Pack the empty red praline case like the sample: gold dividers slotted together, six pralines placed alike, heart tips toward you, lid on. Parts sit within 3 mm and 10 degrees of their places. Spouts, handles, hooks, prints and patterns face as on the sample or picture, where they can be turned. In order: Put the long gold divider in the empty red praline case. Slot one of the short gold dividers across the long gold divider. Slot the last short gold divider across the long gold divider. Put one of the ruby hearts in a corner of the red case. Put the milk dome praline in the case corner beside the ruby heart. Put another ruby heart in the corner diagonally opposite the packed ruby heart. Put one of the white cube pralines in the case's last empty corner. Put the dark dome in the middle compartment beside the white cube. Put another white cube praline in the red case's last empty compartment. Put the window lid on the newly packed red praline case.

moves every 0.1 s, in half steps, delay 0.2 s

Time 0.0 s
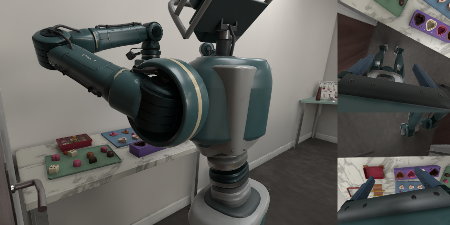C515 R546541503500600500435500424110e613520500 L486532429500600500564500577110e431495381

hold
B501499499
B502496497
B504492495
B506487492
B509483489
B511480486
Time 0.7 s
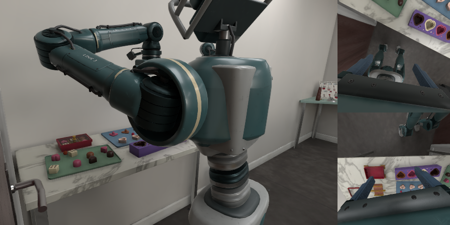C515 R547541505500600500435500424110e614520502 L487532431500600500565500576110e431495384

B512476484
B514473482
B515470481
B516468479
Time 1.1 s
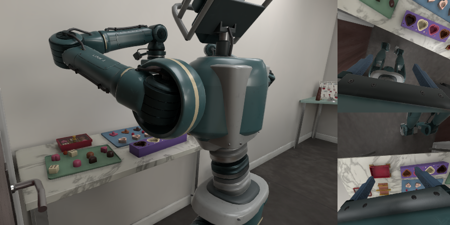C515 R554541514500600500432500427110e621520508 L491532443500600500568500573110e433495398

B517466477
B519464476
B519462475
B519462475
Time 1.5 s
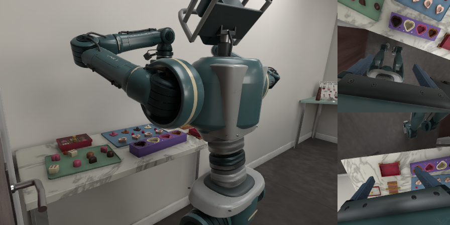C515 R566541528500600500427500431110e632520518 L499532461500600500572500569110e438495420

B519461474
B520461474
B519462475
B518464476
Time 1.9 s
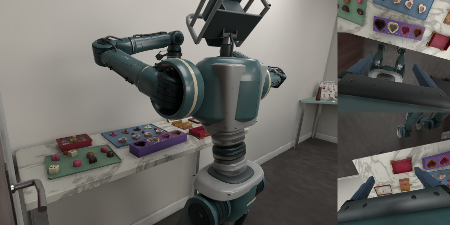C515 R581541544500600500422500437110e647520529 L509532482500600500577500563110e445495446

B518465477
B517467478
B516469479
B514471481
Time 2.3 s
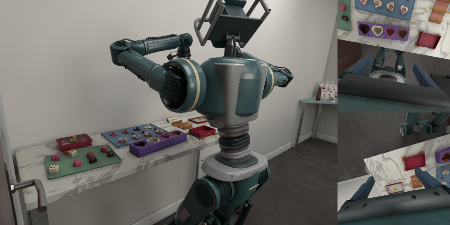C515 R597541558500600500418500443110e661520538 L521532502500600500582500557110e454495470

B513474483
B511478486
B510482488
B508486490
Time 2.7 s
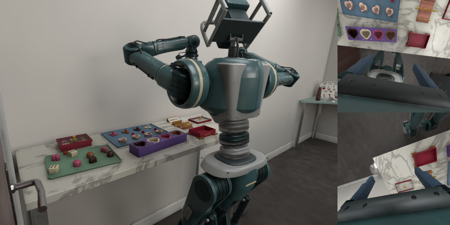C515 R611541568500600500415500448110e673520545 L531532517500600500585500552110e463495489

B505490493
B503494496
hold
hold
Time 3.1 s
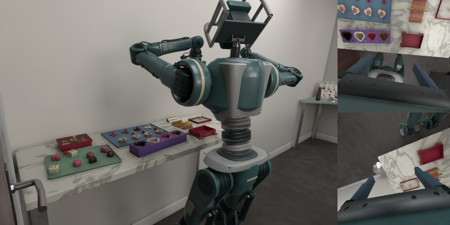C515 R618541574500600500413500450110e680520548 L537532525500600500587500550110e468495499

hold
hold
hold
R490508503500506500460 L489500498
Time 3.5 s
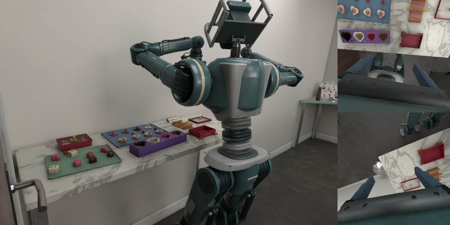C515 R618541574500600500413500451110e680520548 L537532525500600500587500550110e468495499

R473516504500512500460e482516523 L472500495e479490473
R451530508500520500460e466526542 L449500490e462486453
R434542510500530500460e454532552 L428500485e449502443
R424552510500536500460e447526553 L414500483e444514435
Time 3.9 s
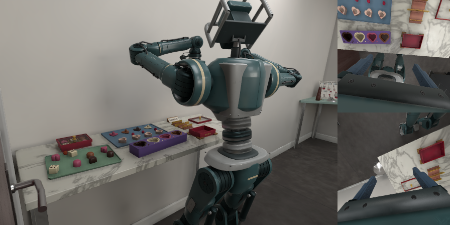C515 R615543574500600500411500455096e678521550 L534532525500600500587500550110e466494497

R420550512500536500460e446516548 L407502483e446506421
R418552512501536502460e443512548 L408500482e452504419
R418552512501538502460e441510544 L414500483e459516429
R418554512500538500462e436516541 L426500486e469520443
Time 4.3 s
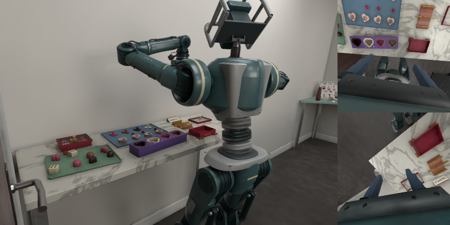C515 R600553577500600500403500478060e667527562 L517532521500600500587500550110e454495482

R419552513500538500500 L441500490e479516456
R419554513501538502500 L461500493
R418554512501538502500 L477500495
R420552512501538502500
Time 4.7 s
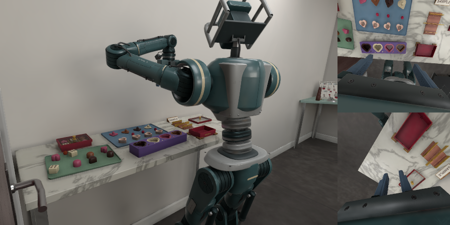C515 R582565580501600500400501506024e653531571 L501532518500600500587500549110e447498469

R418554512501538502500 L497500500
R418554512500538500500
R419552513500536500500
R417552515501538502500
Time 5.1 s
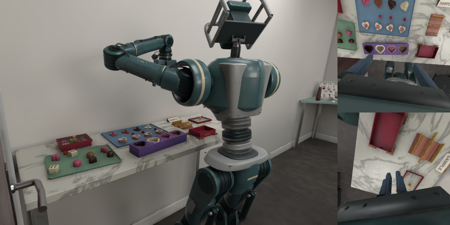C515 R564577582500600500406500534013e637538576 L498532518500600500587500550110e446499467

R419554513501538502500
R420552512501536502500
R420550512501536502500
R430544513501532502500
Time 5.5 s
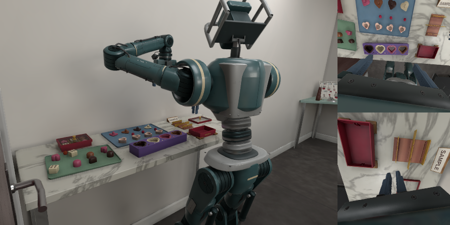C515 R546588585501600500419501559013e620544577 L497532518500600500587500550110e446499467

R445536509501524502500
R463524507501518502500
R476514505501512502500
R491506501
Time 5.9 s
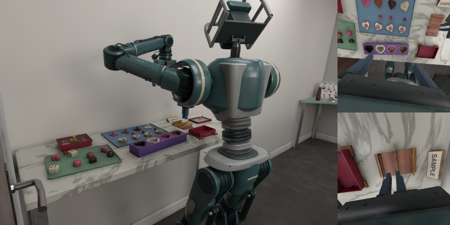C515 R532598588501600500435500576013e605548575 L497532518500600500587500550110e446499467

R497502500
hold
hold
R503508500498500501500
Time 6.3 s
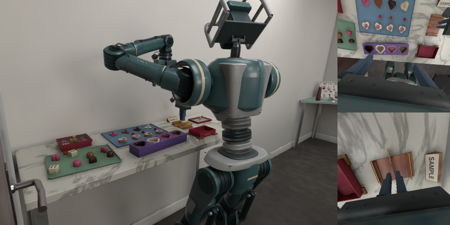C515 R528600588500600501439500579013e602548574 L498532518500600500587500550110e446499467

R503518500
R503524500
R500526500
R500524500
R500516500
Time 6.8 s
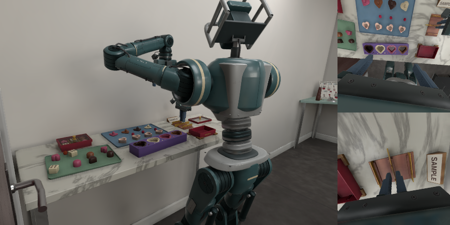C515 R529603588500600500439500579013e603550574 L498532518500600500587500550110e446499467

R502508499
hold
R500500500
R498498501500500500495
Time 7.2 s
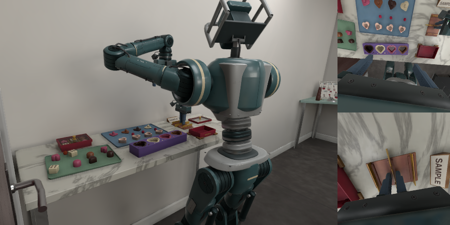C515 R529607588500600500439500579013e603551573 L497532518500600500587500550110e446499467

hold
R500500500500500500497
R500500500500500500497
R500498500
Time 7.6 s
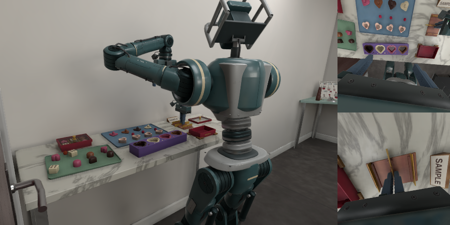C515 R529607588500600500439500579006e603551573 L497532518500600500587500550110e446499467

R500480500
R503462498
R516456481
R531458461498500501500
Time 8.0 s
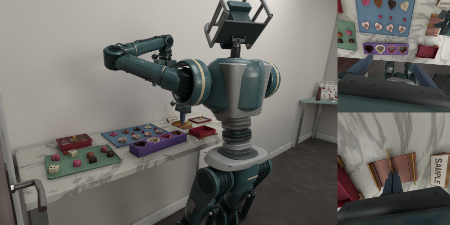C515 R529605588500600500439500579002e603551573 L497532518500600500587500550110e446499467

R544466442497500502500
R557478428497500502500
R562490422497500502500
R564500420497500502500
